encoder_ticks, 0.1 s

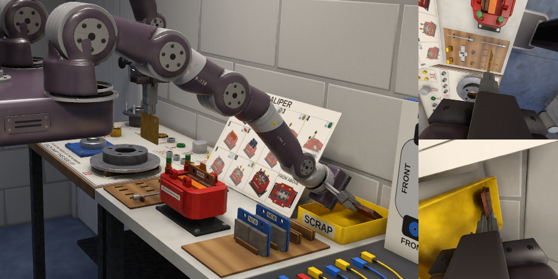R joints 3 103 4 30 3 -12 -93, 750 -226 49, 82 -5 -58, 57 -2 82, 5. L joints 0 19 30 109 0 22 -90, 395 188 237, 0 0 -100, -100 0 0, 1. Torso joints 853. Base. Camera -314 -1185 557, 53 81 -25, 84 -54 4
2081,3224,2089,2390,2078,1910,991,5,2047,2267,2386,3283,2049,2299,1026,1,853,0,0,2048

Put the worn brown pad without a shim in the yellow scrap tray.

2081,3277,2055,2356,2065,1914,1006,0,2047,2295,2327,3323,2049,2292,1026,0,851,0,0,2048
